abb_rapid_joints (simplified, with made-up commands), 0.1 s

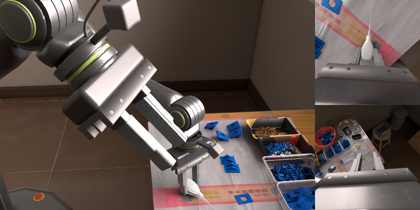R joints 65 -8 62 5 -79 7, 772 25 1112, 65 28 -70, 31 -95 -8, 31. L joints 35 13 51 15 -78 -12, 629 294 739, 14 -3 -99, -21 -98 0, 33. Torso joints 751. Camera 957 -207 1360, -56 63 -54, 75 66 0
T_ROB_R: MoveAbsJ [65.4,-8.2,62.3,4.8,-78.8,6.8], v10, fine, tool0;
T_ROB_R: g_MoveTo 30.7;
T_ROB_L: MoveAbsJ [35.1,13.0,51.4,15.1,-78.2,-12.2], v10, fine, tool0;
T_ROB_L: g_MoveTo 32.5;
Set_torso [751.1];

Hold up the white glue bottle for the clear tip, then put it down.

T_ROB_L: MoveAbsJ [35.0,13.0,51.7,15.1,-78.4,-12.2], v20, fine, tool0;
T_ROB_L: g_MoveTo 56.5;
